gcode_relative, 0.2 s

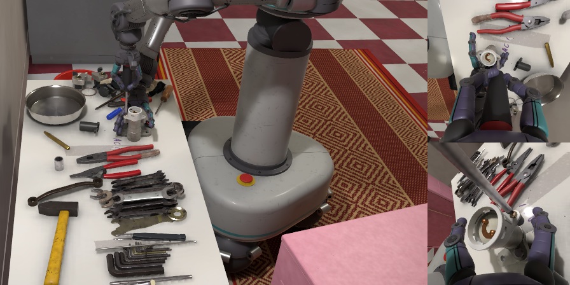R 334 7 47, 18 85 -50, 79 -42 -44, 83, tips 0 -49 96, 8 48 97, -8 48 97. L 354 -7 154, 0 2 -100, 100 4 0, 7, tips 0 10 95, 8 -5 94, -8 -12 96. Camera 475 1153 838, -24 -78 -58, -97 21 11

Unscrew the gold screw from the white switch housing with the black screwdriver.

T2 G91 G1 X-1.5 Y-0.6 Z-0.1 A0.0 B0.0 C22.3 S0.0
